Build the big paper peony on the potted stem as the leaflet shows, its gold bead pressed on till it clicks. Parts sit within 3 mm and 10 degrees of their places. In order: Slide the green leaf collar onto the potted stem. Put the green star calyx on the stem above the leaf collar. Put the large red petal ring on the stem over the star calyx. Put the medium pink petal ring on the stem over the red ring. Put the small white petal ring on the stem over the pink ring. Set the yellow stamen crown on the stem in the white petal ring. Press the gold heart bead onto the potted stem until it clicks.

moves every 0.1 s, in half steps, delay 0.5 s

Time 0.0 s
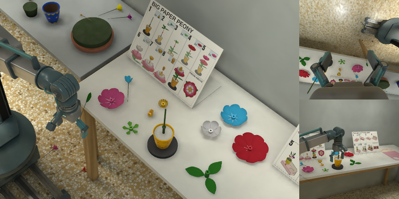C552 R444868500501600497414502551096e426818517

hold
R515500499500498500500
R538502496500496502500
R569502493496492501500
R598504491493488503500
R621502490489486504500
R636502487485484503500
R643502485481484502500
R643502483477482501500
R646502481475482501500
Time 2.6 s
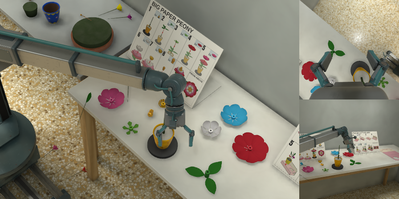C552 R542880492507583445400510502096e517837533

R553574518492488507500
R532552511
hold
hold
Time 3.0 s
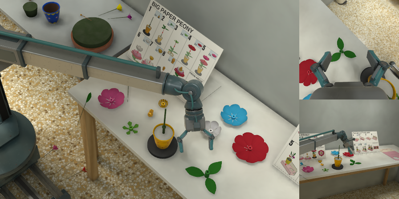C552 R561894496510576436401504489096e533853540

hold
hold
R501512486500500500460
R503526470500500500460
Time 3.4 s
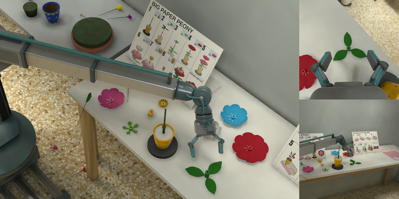C552 R570905499512574433402500483096e539863543

R505546460500500500460
R505560460
R504566472500498500460
R502562484500498500460
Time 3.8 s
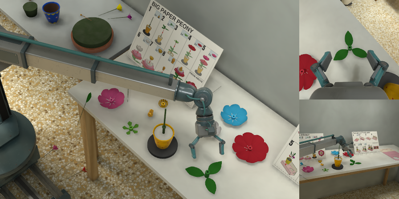C552 R570906498512574434402500482096e539863543

R499552494500500500468
R500538498500500500500
R500522500
hold
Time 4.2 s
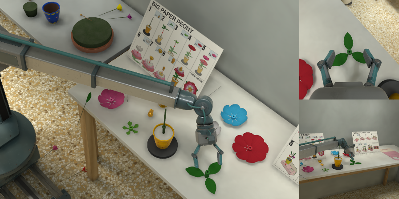C552 R571914492512574434402500482066e540871538

hold
hold
hold
R500500500500500500479
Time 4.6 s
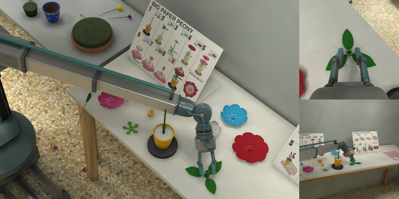C552 R571921491512574434402500482034e540877537

hold
hold
hold
hold
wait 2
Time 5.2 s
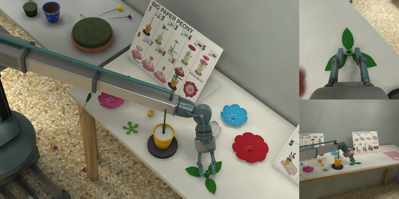C552 R571922492512574434402500482033e540878537

hold
R500476500
R500450502
R501416513500496500500
R500392527500492500500
R499378541500484500500
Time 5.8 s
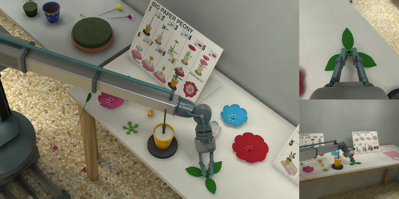C552 R571922492512574434402500482017e540878537

R495368552500476500500
R485366556500468500500
R477364556500460500500
R467366554500456500500
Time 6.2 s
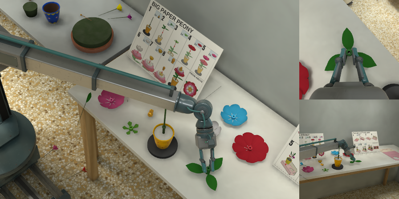C552 R571911493513574434402500480017e539868538

R456370552500454500500
R444374549500452500500
R430380546500452500500
R415390542500454500500
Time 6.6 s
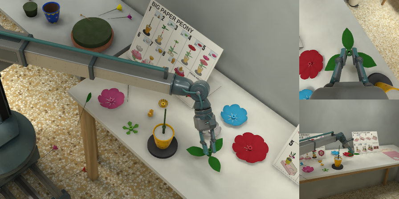C552 R569890502523574437406500465017e532849545

R402406544500458498500
R392430544500464498500
R390452541500470500500
R402474534500478500500
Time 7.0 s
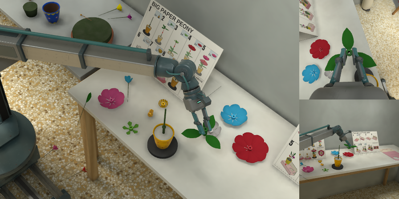C552 R561869510539574445419500442017e515830548

R423486524500486500500
R452496514
hold
hold
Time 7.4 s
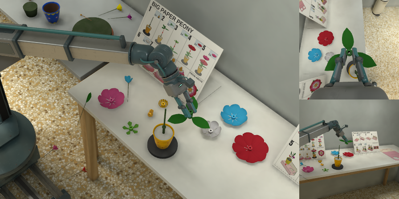C552 R544856517550574455433500425017e492819550

hold
hold
R488502510
R475506521
